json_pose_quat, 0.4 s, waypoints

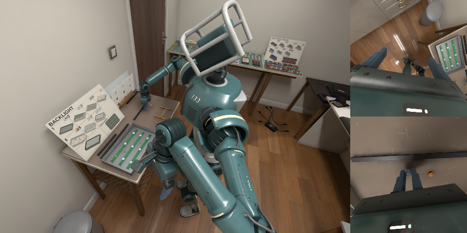R 356 -441 30, 1 0 -100, -26 -97 0, 16. L 303 330 385, 22 10 -97, 38 -92 0, 110. Base. Camera 297 562 884, -13 -71 -69, -99 13 5
{"right": {"position": [0.356, -0.441, 0.030], "rotation": [0.000, 0.992, -0.129, 0.004], "gripper": 0.016}, "left": {"position": [0.303, 0.330, 0.385], "rotation": [0.026, -0.974, -0.194, -0.117], "gripper": 0.110}, "base": [0.000, 0.000, 0.000]}

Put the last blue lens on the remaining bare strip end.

{"right": {"position": [0.382, -0.379, 0.077], "rotation": [0.000, 0.992, -0.129, 0.002], "gripper": 0.013}, "left": {"position": [0.302, 0.330, 0.385]}}
